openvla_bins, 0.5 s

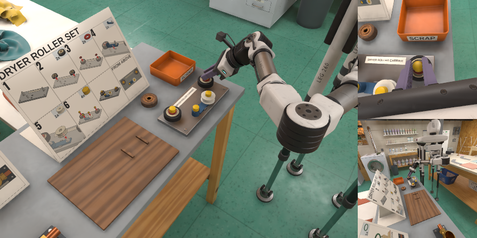R 97 -158 1087, -63 29 72, 38 -69 61, 20. Base. Camera 763, 1 -67 -74

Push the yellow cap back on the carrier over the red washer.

128 128 128 128 128 128 0 128 128 128
